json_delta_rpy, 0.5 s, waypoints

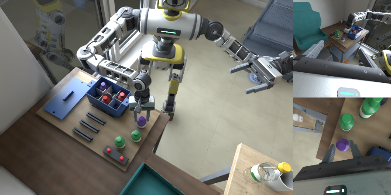R 505 -72 90, 33 7 -94, 18 -98 0, 46. L 386 300 320, 32 -89 -32, -95 -28 -17, 110. Base. Camera 853 -41 837, -53 -3 -85, -13 99 5

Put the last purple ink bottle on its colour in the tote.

{"right": {"position": {"x": 0.1, "y": 0.1, "z": -1.0}, "grip": 0.11}, "left": {"position": {"x": 0.0, "y": 0.1, "z": 0.0}}}
